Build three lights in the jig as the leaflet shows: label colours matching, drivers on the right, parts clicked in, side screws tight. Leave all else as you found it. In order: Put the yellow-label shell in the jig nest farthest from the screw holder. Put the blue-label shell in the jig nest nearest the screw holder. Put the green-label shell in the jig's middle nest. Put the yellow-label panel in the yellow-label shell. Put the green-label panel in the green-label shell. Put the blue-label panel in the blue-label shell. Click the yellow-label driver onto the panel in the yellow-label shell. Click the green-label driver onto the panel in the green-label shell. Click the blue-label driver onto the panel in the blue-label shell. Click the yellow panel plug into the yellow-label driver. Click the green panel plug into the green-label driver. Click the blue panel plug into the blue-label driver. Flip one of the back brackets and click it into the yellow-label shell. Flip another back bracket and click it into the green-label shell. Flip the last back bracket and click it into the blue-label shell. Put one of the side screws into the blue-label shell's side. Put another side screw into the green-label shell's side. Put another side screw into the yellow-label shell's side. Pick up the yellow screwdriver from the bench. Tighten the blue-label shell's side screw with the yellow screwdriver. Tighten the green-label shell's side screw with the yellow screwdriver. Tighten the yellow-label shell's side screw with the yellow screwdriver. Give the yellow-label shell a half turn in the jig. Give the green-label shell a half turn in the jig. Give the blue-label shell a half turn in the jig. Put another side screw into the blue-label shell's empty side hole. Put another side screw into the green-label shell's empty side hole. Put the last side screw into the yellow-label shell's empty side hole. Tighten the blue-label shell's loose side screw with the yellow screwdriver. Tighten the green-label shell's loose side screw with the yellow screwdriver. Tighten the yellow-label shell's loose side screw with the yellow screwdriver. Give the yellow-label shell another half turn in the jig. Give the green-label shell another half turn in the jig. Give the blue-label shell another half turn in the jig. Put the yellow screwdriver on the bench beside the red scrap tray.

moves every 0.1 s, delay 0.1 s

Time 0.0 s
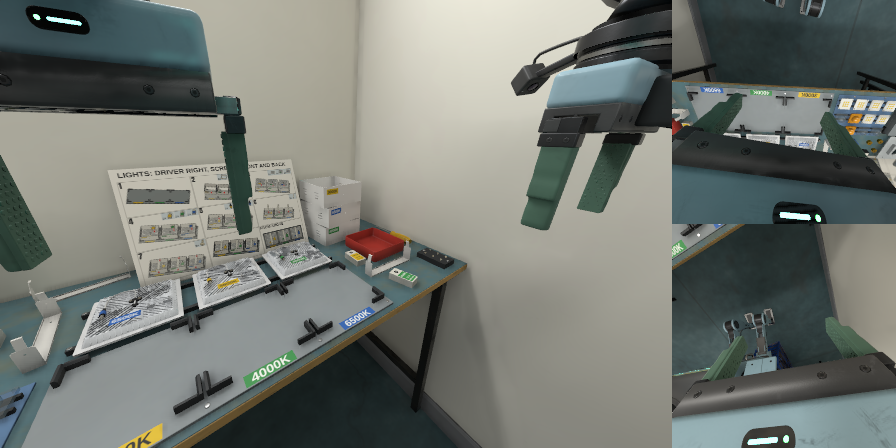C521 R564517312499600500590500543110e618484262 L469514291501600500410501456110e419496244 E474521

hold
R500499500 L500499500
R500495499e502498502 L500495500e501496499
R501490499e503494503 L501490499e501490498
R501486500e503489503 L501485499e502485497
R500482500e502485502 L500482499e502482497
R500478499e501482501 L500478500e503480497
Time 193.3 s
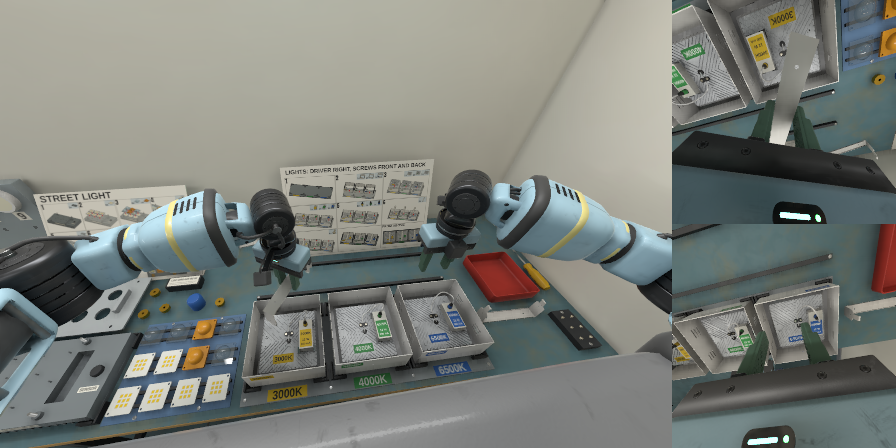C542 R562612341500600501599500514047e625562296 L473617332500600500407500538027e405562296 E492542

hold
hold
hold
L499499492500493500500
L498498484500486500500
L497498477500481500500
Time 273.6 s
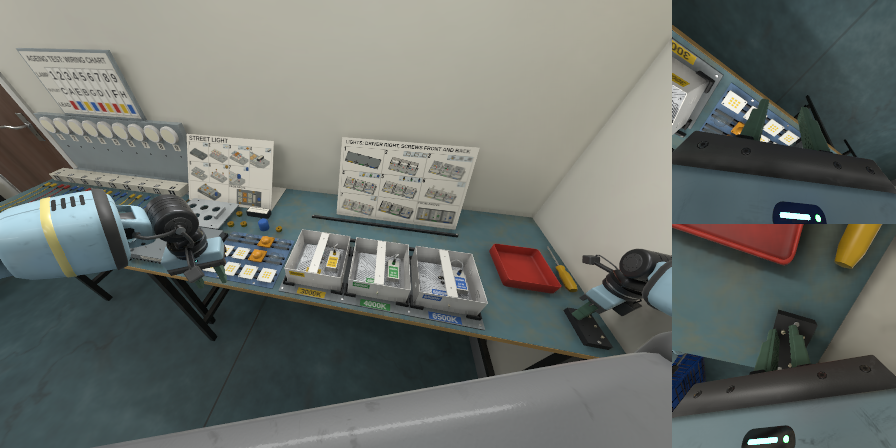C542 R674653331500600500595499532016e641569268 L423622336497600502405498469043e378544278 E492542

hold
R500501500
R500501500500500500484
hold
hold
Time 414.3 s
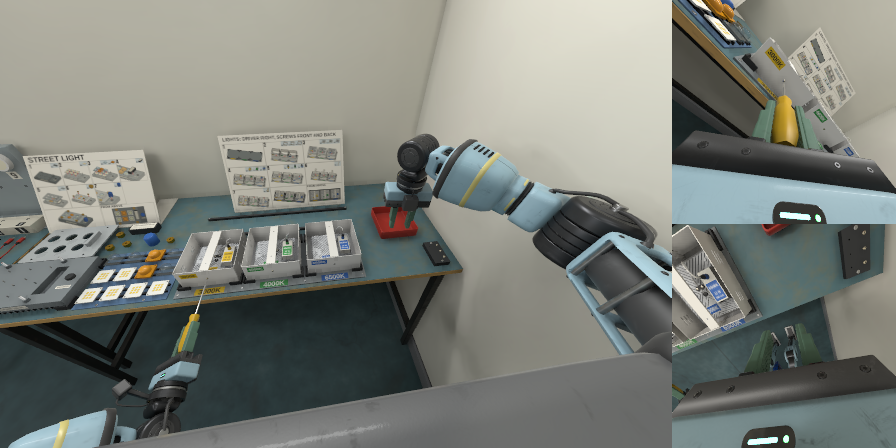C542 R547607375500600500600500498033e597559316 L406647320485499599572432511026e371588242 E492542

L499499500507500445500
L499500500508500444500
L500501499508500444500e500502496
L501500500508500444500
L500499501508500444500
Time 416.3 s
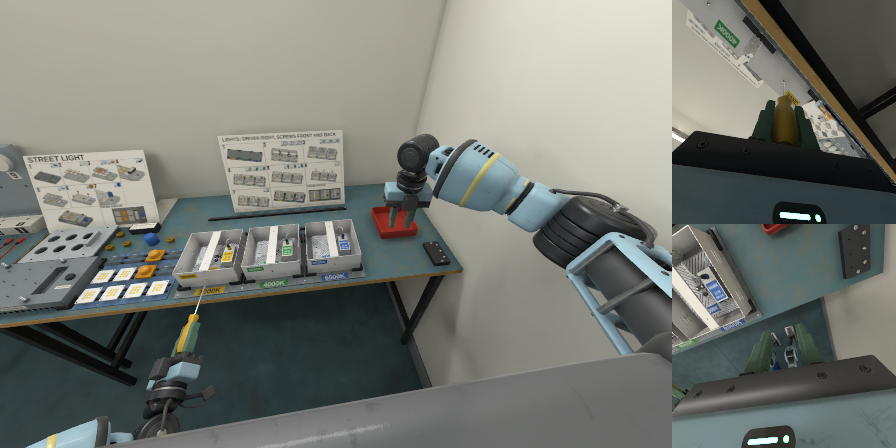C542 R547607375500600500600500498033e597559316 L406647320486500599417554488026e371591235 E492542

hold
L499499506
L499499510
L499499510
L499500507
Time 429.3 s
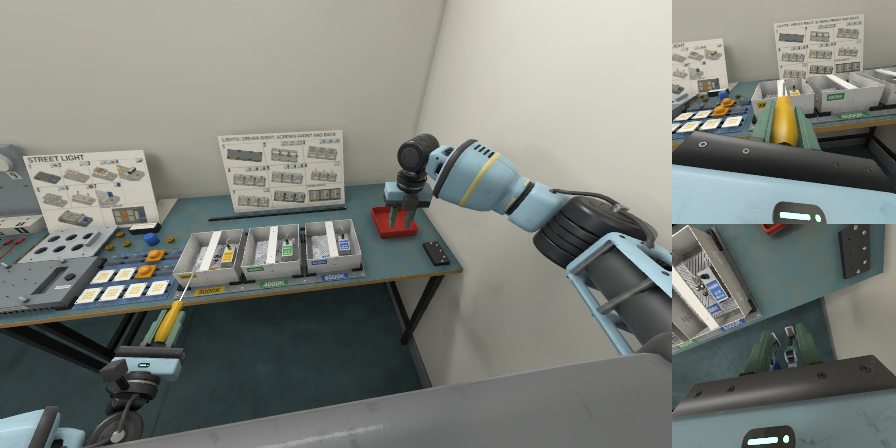C542 R547607375500600499600500498033e597559316 L405624319493501600596528506026e362570239 E492542

L498452506502506482500
L499462504501505484500
L499471503501504488500
L499484502501502494500
hold
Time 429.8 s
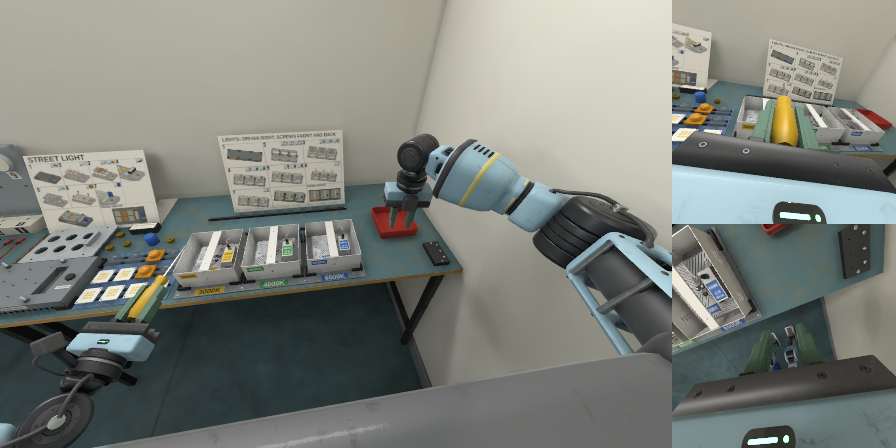C542 R547607375500600500600500498033e597559316 L404603321502500600600500498026e358557226 E492542

hold
hold
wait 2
B502502501
B506507504
B510512507
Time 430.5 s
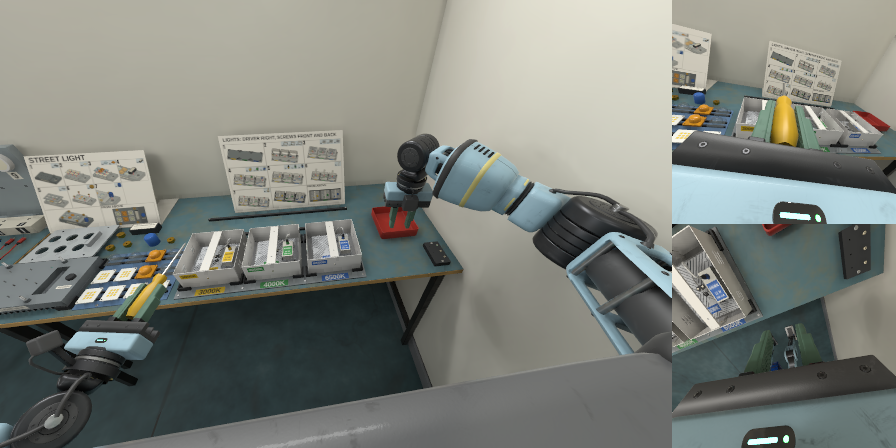C542 R547607375500600500600500498033e597559316 L404603321502500600600500498026e357557226 E492542

B513516509
B517520511
B520524514
B523528516
B525531517
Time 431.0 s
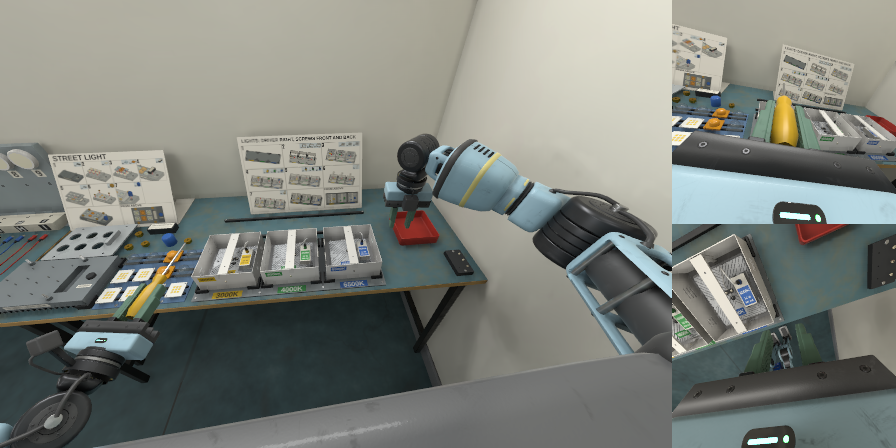C542 R547607375500600500600500498033e599559315 L404603321502500600600500498026e359557225 E492542

B527533519
B529535520
B530537521
B531538521
B531538522
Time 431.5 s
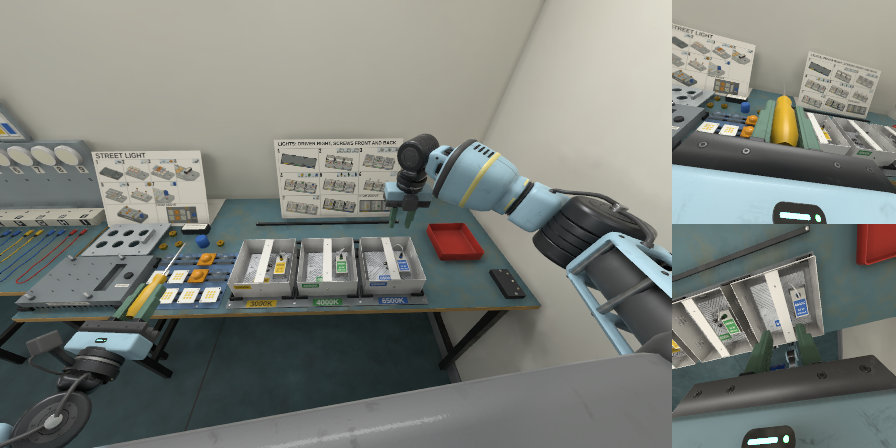C542 R547607375500600500600500498033e600559314 L404603321502500600600500498026e360557225 E492542

B531538522
B530537521
B528535519
B527533519
B525531518
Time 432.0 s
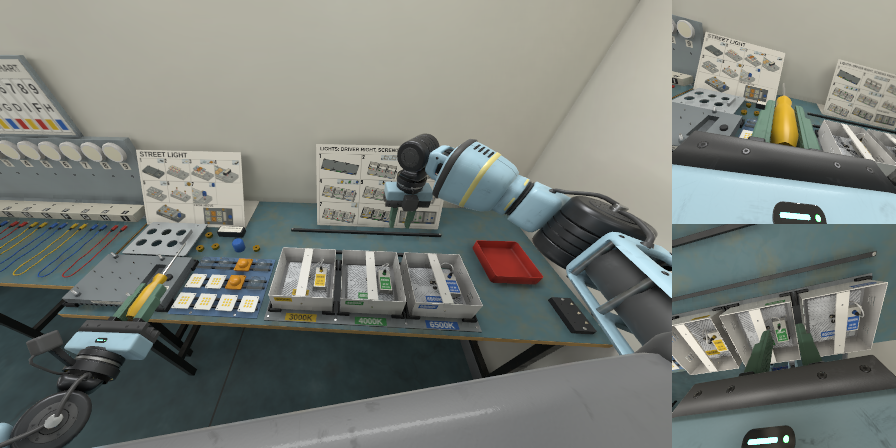C542 R548607375500600500600500498033e597559316 L405603321502500600600500498026e358557225 E492542

B523528516
B520524513
B516519511
B512515509
B509511506
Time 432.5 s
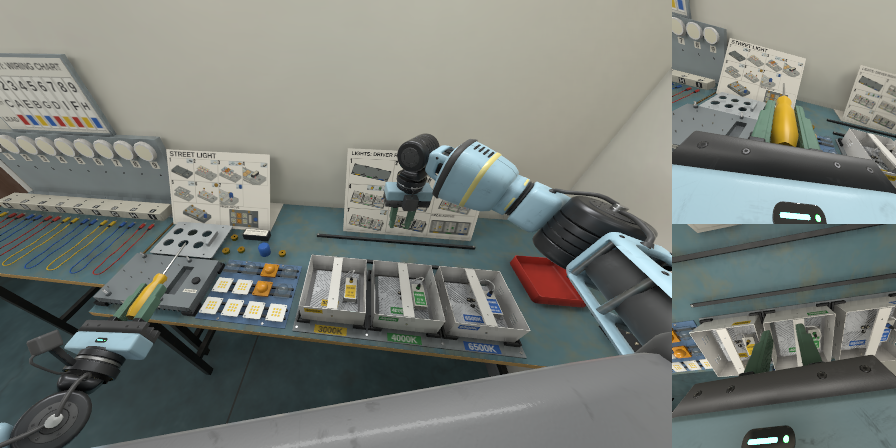C542 R548607375500600499600500498033e599559315 L405603321503500600600500497026e359557225 E492542

B505506503
hold
hold
hold
hold
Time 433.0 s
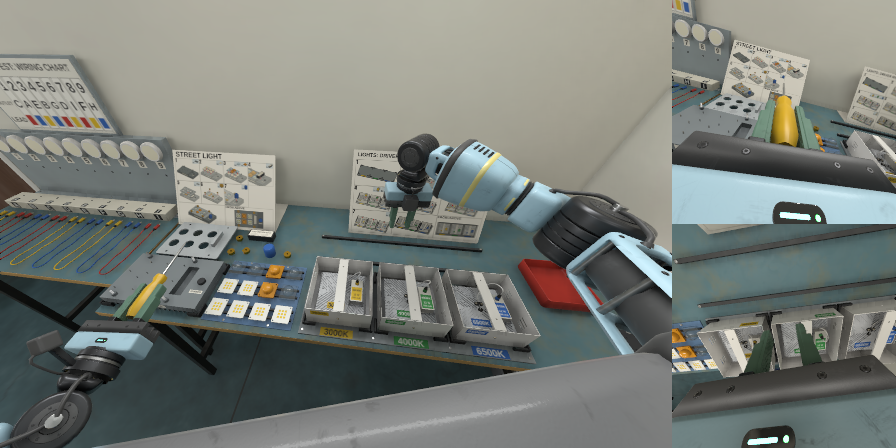C542 R547607375500600500600500498033e597559317 L404603321502500600600500498026e357557225 E492542

hold
hold
hold
hold
R494508491500501500481
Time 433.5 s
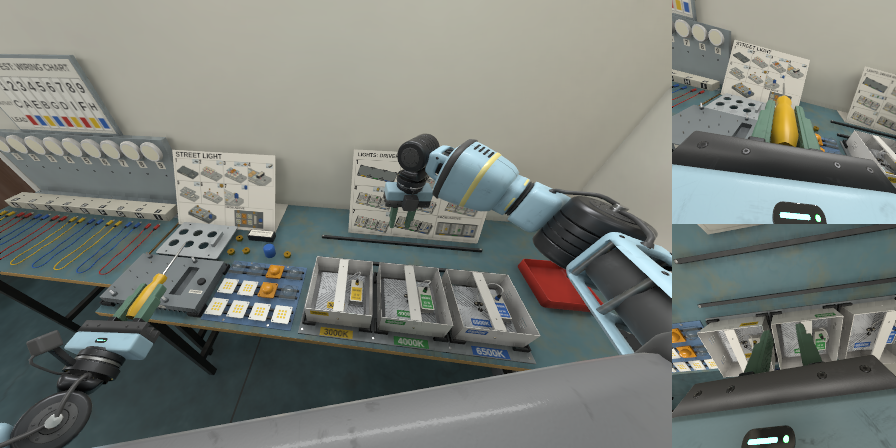C542 R547607375500600500600500498033e597559316 L404603321502500600600500498026e358557225 E492542

R487516481500502500500
R482523473500502500500
R480525469500503500500
R478527467500503500500
R478527468500503500500
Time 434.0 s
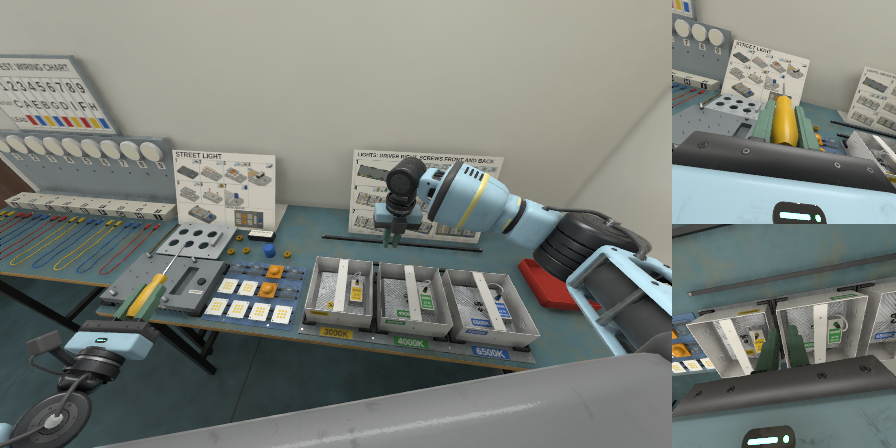C542 R539618363500600500600500494014e599564314 L404603321502500600600500498026e358557225 E492542

R478527468500503500500
R479526469500503500500
R483521474500503500500
R487515481e497507499
R493508490
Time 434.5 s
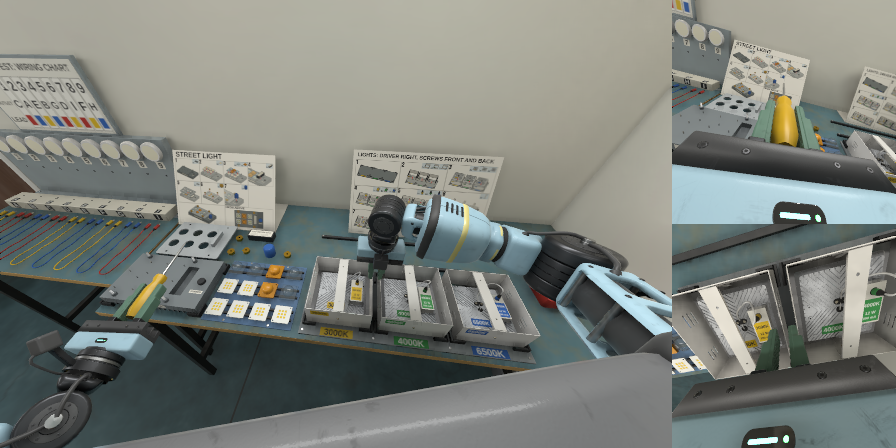C542 R528631346500600500599500489014e597574312 L404603321502500600600500498026e358557225 E492542

hold
hold
hold
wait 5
R502508500500501500500
R503516500
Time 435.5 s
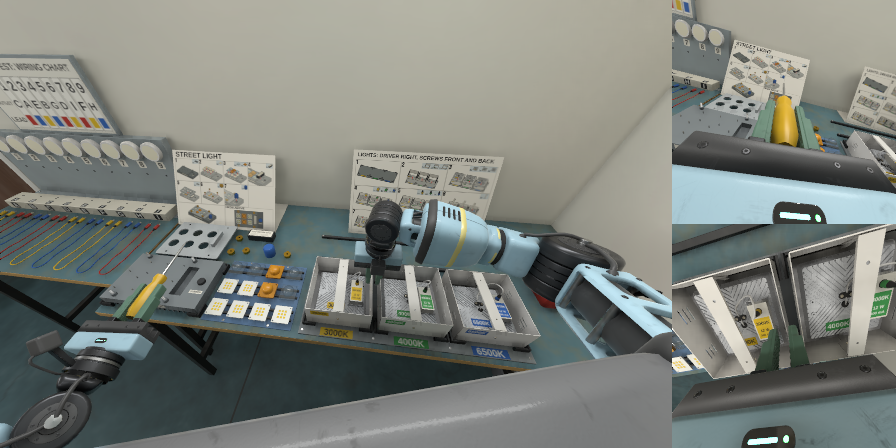C542 R528632345500600500599500489014e597574312 L404603321502500600600500498026e358557225 E492542

R503521499499501500500
R501520500
R500519500
R499516500
R500509500
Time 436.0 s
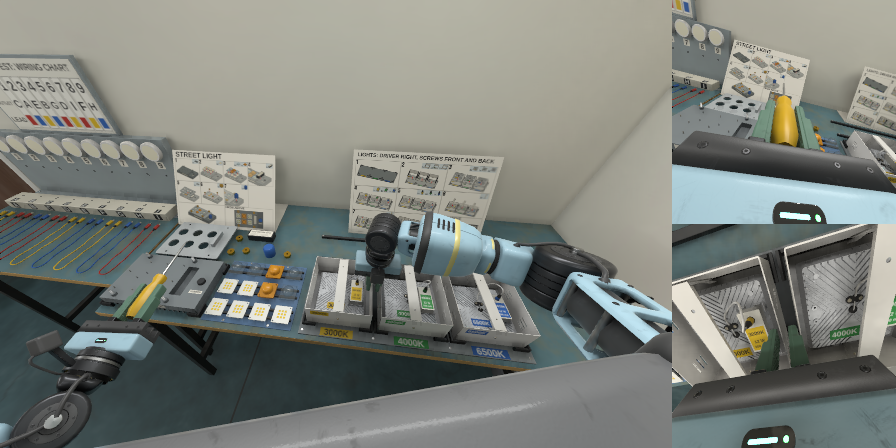C542 R529643345500600499599500488014e596579310 L405603321502500600600500498026e358557225 E492542

hold
R500500500
R500500500500500500486
hold
hold
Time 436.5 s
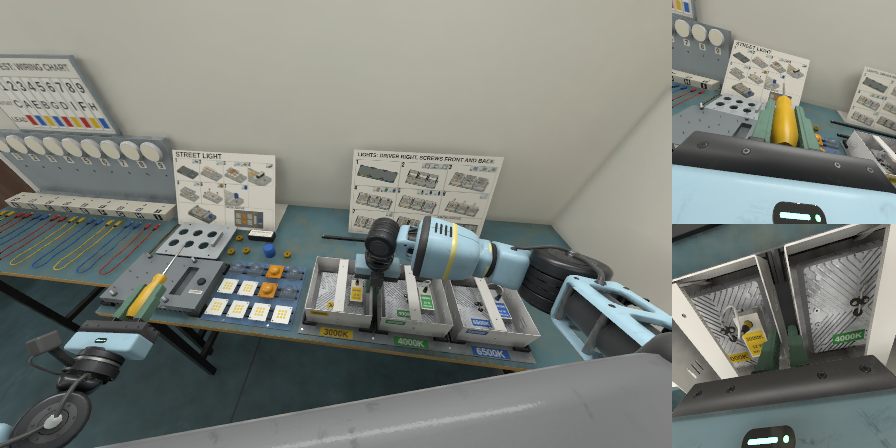C542 R529644345500600499599500488007e596579310 L404603321502500600600500498026e358557225 E492542

R501500500500500500500
hold
hold
R502497500
R502493500
R502488500
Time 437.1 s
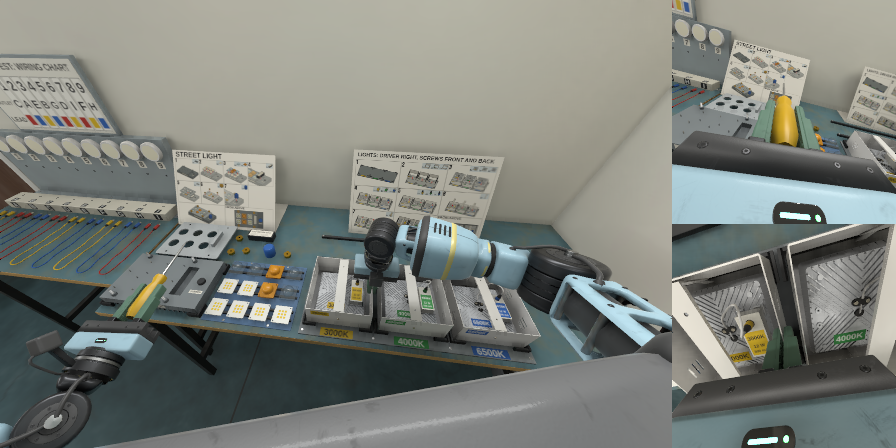C542 R528644345500600499599500489002e596579310 L405603321502500600600500498026e358557225 E492542

R502484500
R502485500
R500486501
R499491501
R499494500
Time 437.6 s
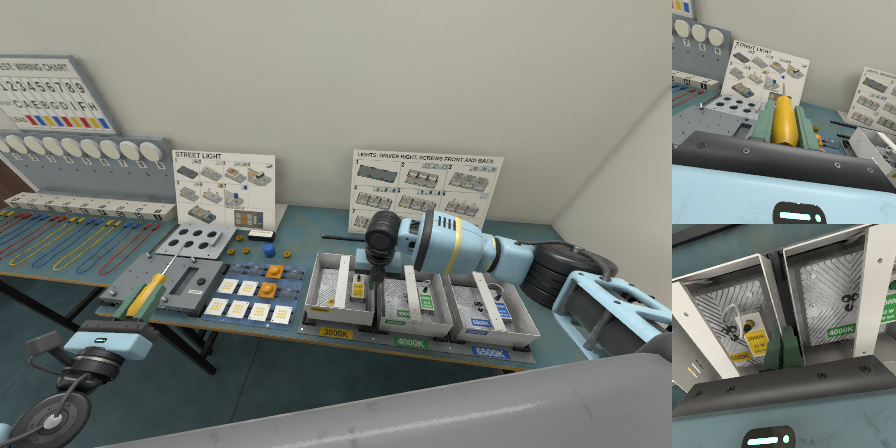C542 R529638345501600499599499488002e597577311 L404603321502500600600500498026e358557225 E492542

hold
R499497500501500503500
hold
hold
hold
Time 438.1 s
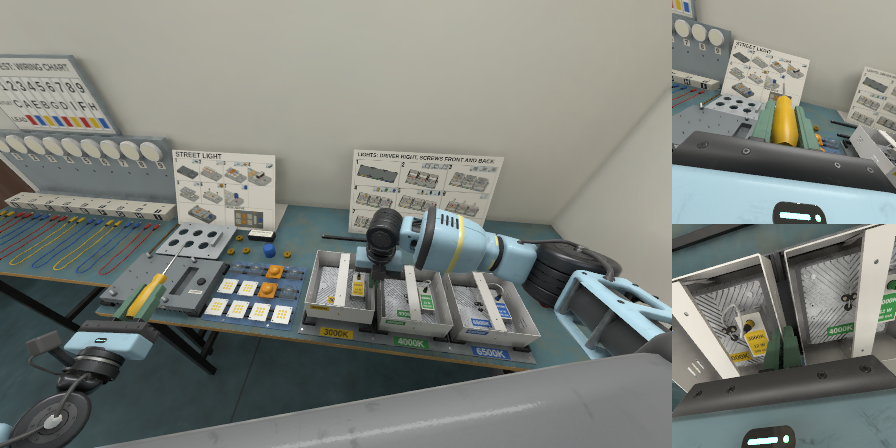C542 R529637345500600500599500488002e598577311 L404603321502500600600500498026e358557225 E492542

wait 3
R499499500500500502500
hold
R499498499
hold
R499495500
R500491500
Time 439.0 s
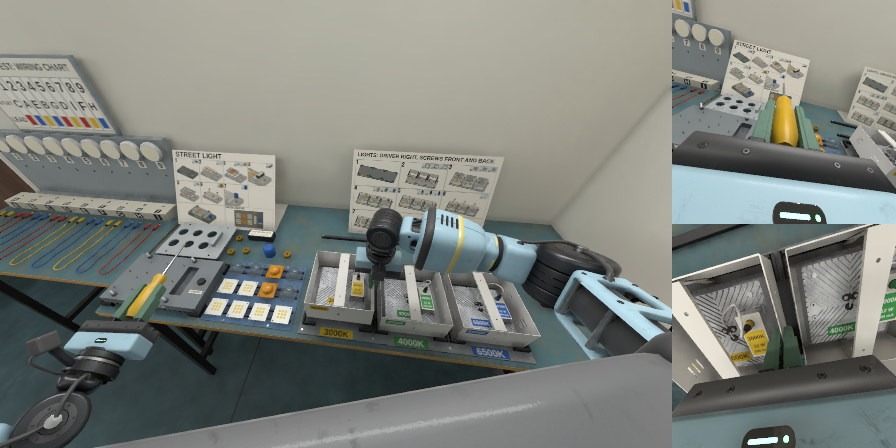C542 R528637345500600500599500488002e597577311 L404603321502500600600500498026e358557225 E492542

R500484500
R500477500e502488504
R499473500e501486505
R499472500
R500477505500494502500
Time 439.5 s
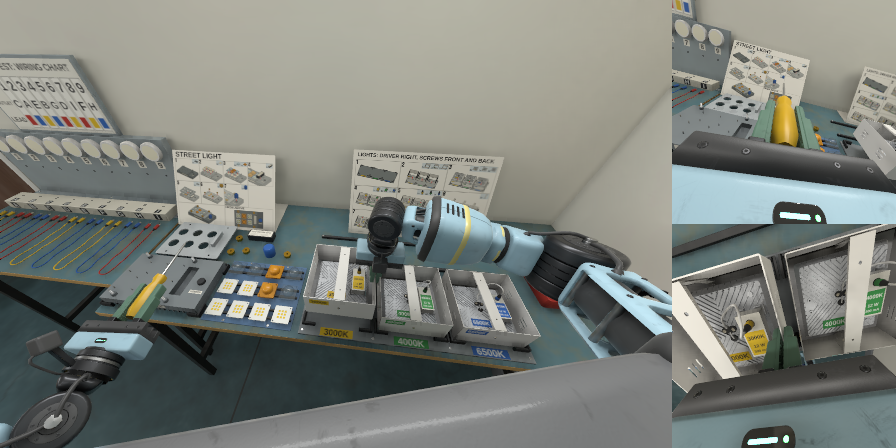C542 R528629345500600500599500488002e598572312 L404603321502500600600500498026e358557225 E492542

R500485513501483502500
R498492520501474501500
R496496524501468501500
R492498527501464502500
R487499528501460502500
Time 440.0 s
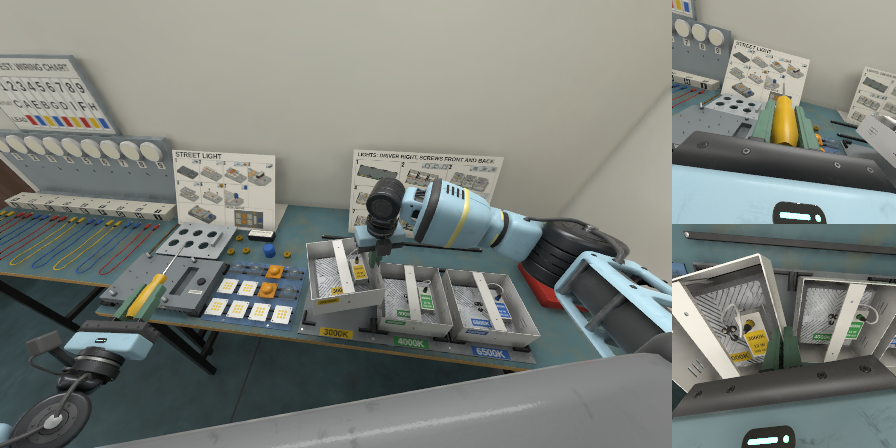C542 R527622354500600499595500531002e593568316 L405603321502500600600500498026e358557225 E492542

R481499527501457502500e470491512
R475499525501454502500e465490512
R469498522501451502500e461493511
R465499516501450502500e459495509
R463499508501449502500e460495507
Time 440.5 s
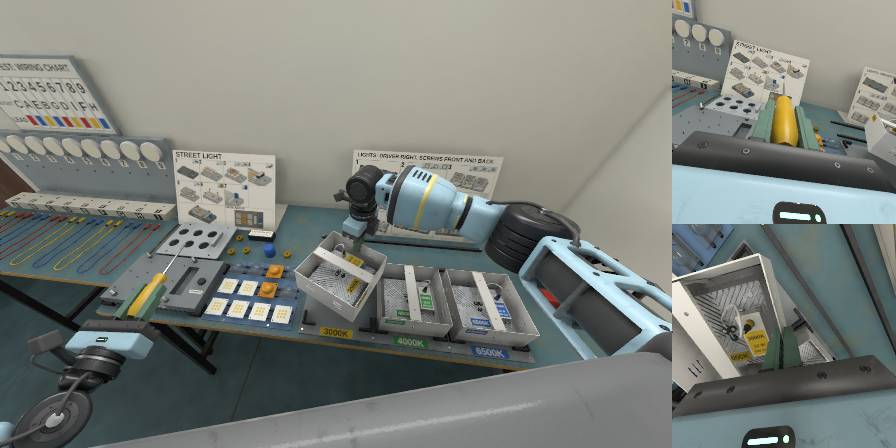C542 R517622367500600500546500589002e578564321 L404603321502500600600500498026e358557226 E492542

R461498501501449501500e462494504
R462499493500450501500
R464498488500451501500
R469497482500452501500
R474498477500455500500
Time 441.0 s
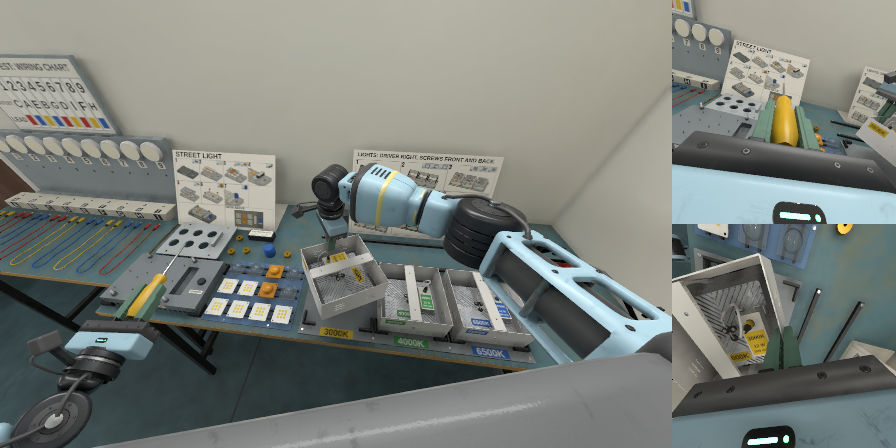C542 R496622367498600501454498589002e560562322 L404603321502500600600500498026e358557225 E492542

R479498475499458499500
R484498474499462498500e491496500
R489498475499466499500e497496501
R493498478499471499500e500498501
R497504484499479498500e500502500
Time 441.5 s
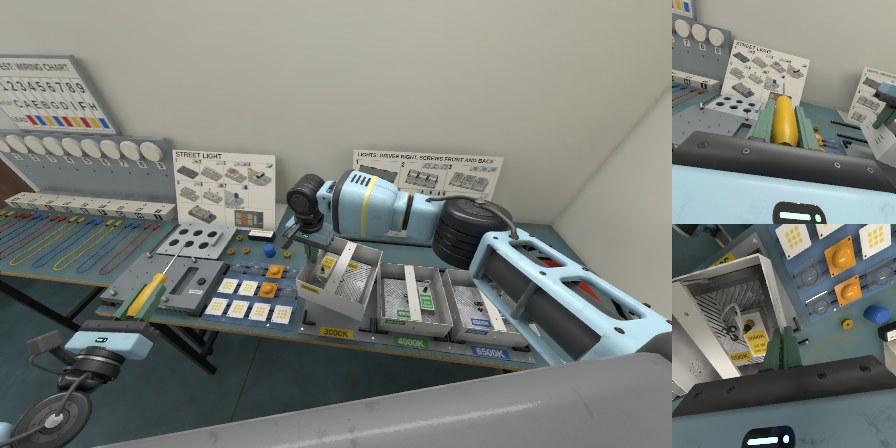C542 R486622355498600500405498531002e556562322 L404603321502500600600500498026e358557225 E492542

R499512493e498505498
R500522498499498498500e495510496
R501529499e495513496
R500528499e495513496
R501520500e496510496
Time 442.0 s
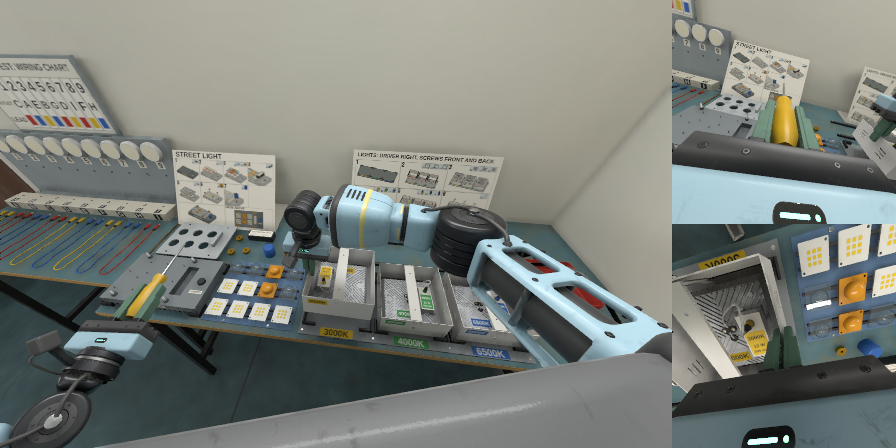C542 R485633350499600499401500512002e555568320 L405603321502500600600500498026e358557225 E492542

R500509500e497504497
R501504499e497501498
Re498499499
hold
R500498500500500498500
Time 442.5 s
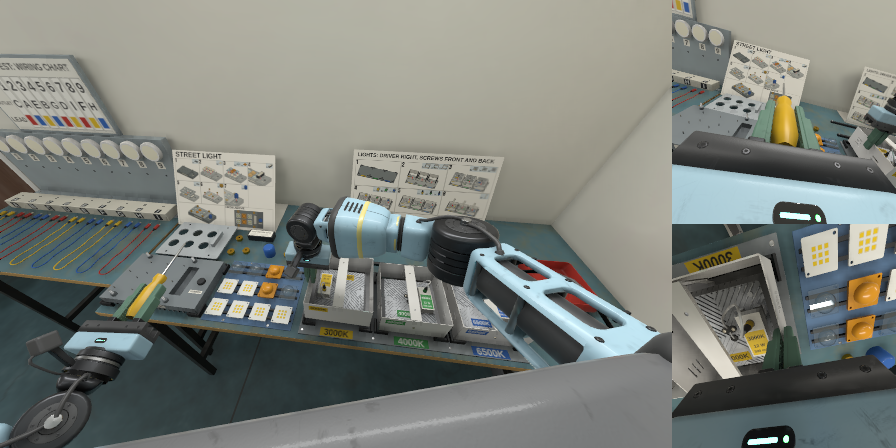C542 R485638350499600499401499512002e554570319 L404603321502500600600500498026e358557225 E492542

hold
R500498500
hold
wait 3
R502498499
hold
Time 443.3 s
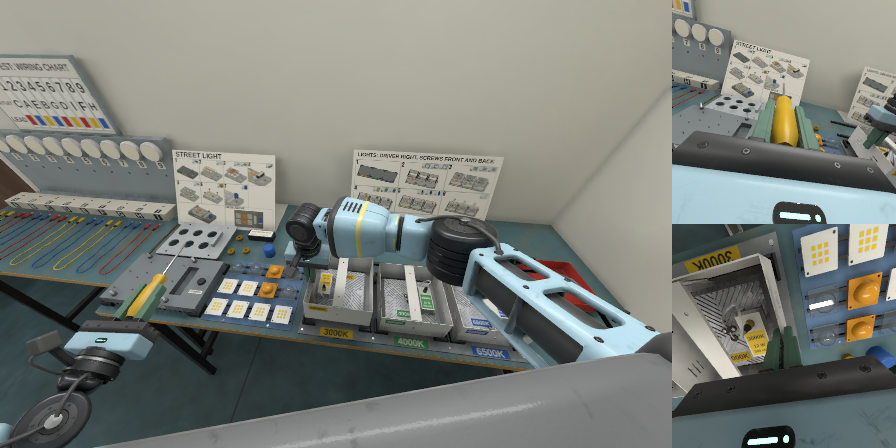C542 R485638350500600499401500512002e554570319 L404603321502500600600500498026e358557225 E492542

hold
hold
R500503500500499498500
R500508500
R500511499
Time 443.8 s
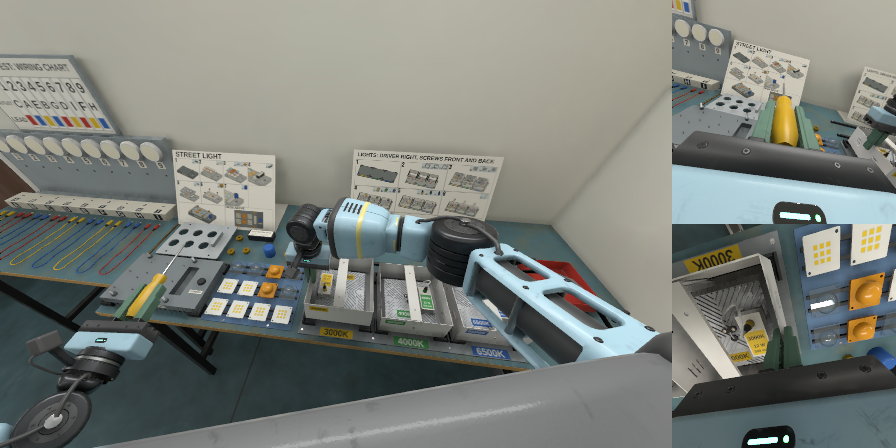C542 R485639350500600500401500511002e554570319 L404603321502500600600500498026e358557225 E492542

R500510499500500499500
R500509499
R501507500
R500504500
hold
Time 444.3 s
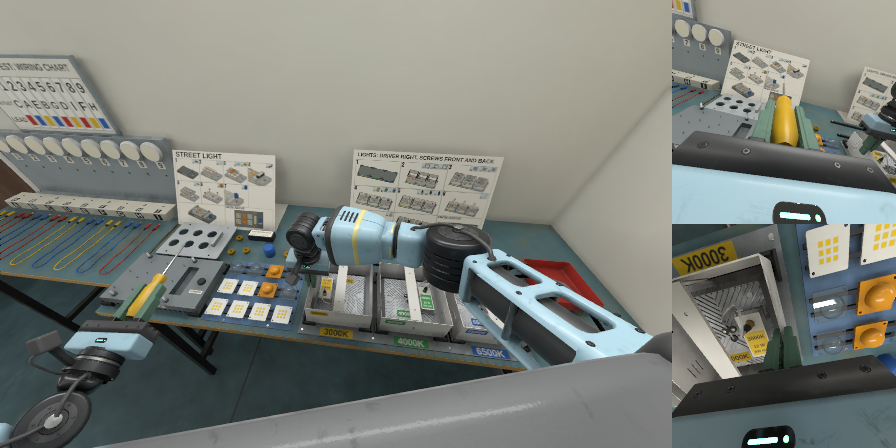C542 R485644350501600501401501511003e553573318 L404603321502500600600500498026e358557225 E492542

hold
R501502499499500501511
hold
hold
hold
R500497501
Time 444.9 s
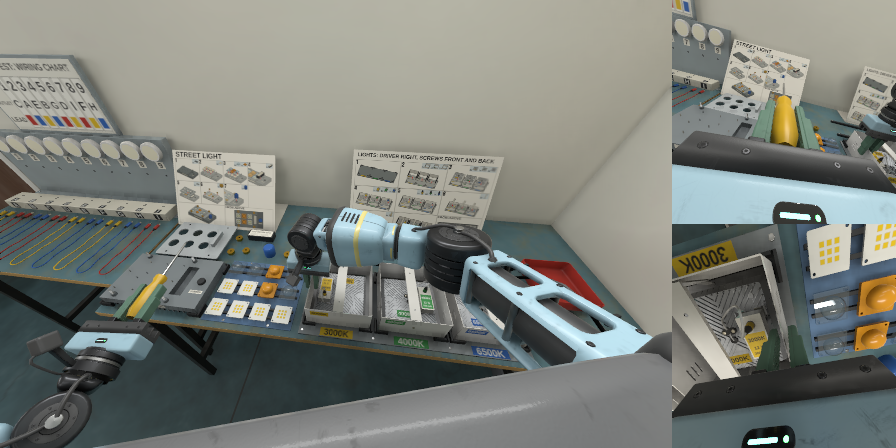C542 R485645350500600500401500511013e553574318 L404603321502500600600500498026e358557225 E492542

R500483501
R503468500500502500500
R517468498500516500500e525483507
R533479496500532500500e539489505
R545489496499543500500
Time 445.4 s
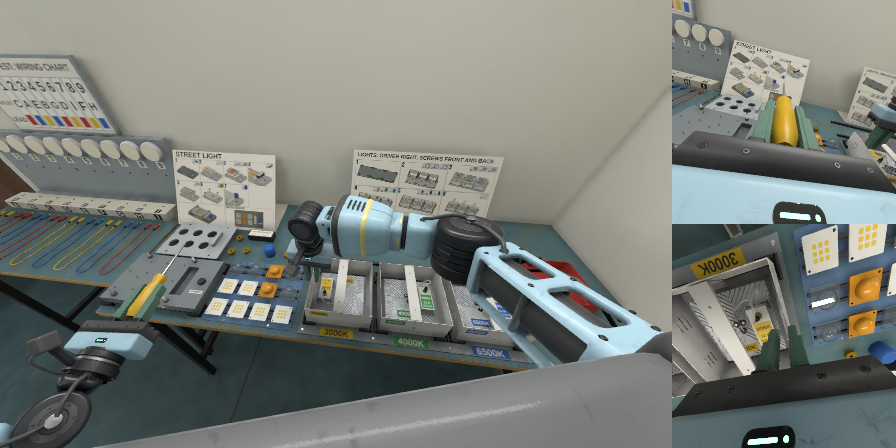C542 R488635350500600500402500521013e558569320 L405603321502500600600500498026e358557225 E492542

R550497495499548500500
R552501494499550499500
R551500494499550499500
R551501494499550499500e547501487
R551501494499550499500
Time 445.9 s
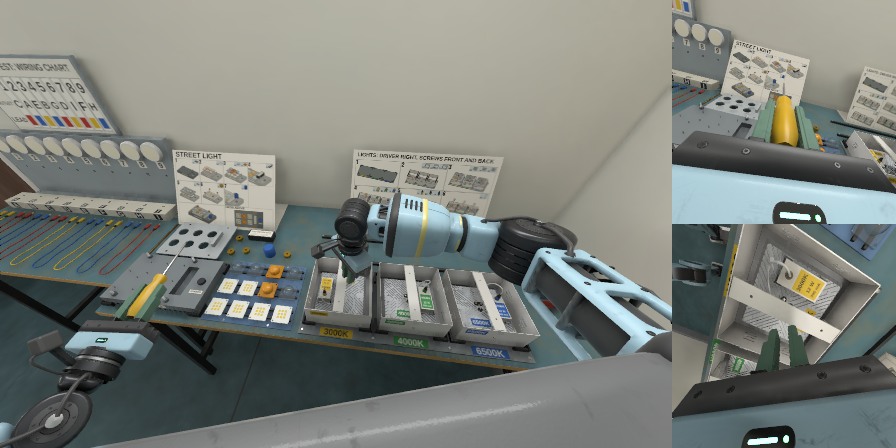C542 R514632347499600500454500589013e585570318 L404603321502500600600500498026e358557225 E492542

R551501493499550499500
R551501494499550500500
R551501494499550500500
R551500494499550499500e539496476
R551500494499550499500e536493475
